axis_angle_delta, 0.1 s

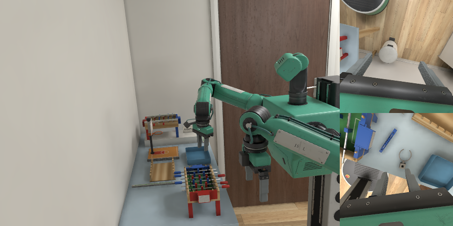R 449 -195 941, 4 -6 -100, 50 -86 7, 40. L 395 436 1071, 0 0 -100, 0 100 0, 110. Base. Camera 665 1196 1550, -4 -96 -28, -99 7 -9

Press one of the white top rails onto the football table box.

right position: -1.1 -6.3 -1.0; rotation: -0.11 -0.04 0.99 6.0
left position: 0.0 0.0 0.0; rotation: 0.90 -0.43 0.04 0.1
base: 0.0 0.0 0.0
